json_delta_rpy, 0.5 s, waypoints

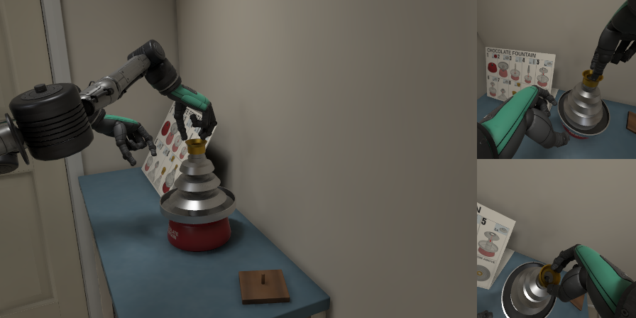R 668 70 291, 3 13 -99, 98 -21 0, 29, tips 13 22 125, 23 65 125, 6 67 126, -10 40 66, -21 39 60. L 554 143 229, 31 -48 -82, -85 -53 -1, 40, tips 15 -9 124, 15 -85 125, 7 -43 74, -10 -40 66, -22 -40 59. Base. Camera 302 -835 567, 45 83 -33, 88 -48 0

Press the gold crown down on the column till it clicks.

{"right": {"position": {"x": -86.8, "y": -40.1, "z": 27.8}, "rotation": {"roll": 15.7, "pitch": -3.6, "yaw": -0.6}, "grip": 0.42, "thumb": {"thumb_x": 2.5, "thumb_y": -4.0, "thumb_z": -0.8}, "index": {"index_x": 0.0, "index_y": 8.8, "index_z": 0.0}, "middle": {"middle_x": -0.1, "middle_y": 7.2, "middle_z": -0.3}, "ring": {"ring_x": 0.0, "ring_y": 0.1, "ring_z": -0.1}, "little": {"little_x": -0.4, "little_y": 0.1, "little_z": 0.3}}, "left": {"position": {"x": -2.0, "y": -1.1, "z": 1.0}, "rotation": {"roll": -0.4, "pitch": -0.3, "yaw": 0.3}, "thumb": {"thumb_x": 0.1, "thumb_y": -0.2, "thumb_z": 0.0}, "index": {"index_x": -0.1, "index_y": 0.5, "index_z": 0.0}, "middle": {"middle_x": 0.0, "middle_y": 0.0, "middle_z": 0.1}, "ring": {"ring_x": 0.0, "ring_y": -0.1, "ring_z": -0.7}, "little": {"little_x": 0.1, "little_y": 0.0, "little_z": 0.1}}, "base": {"forward": -0.8, "left": -0.4, "turn_left": 0.0}}
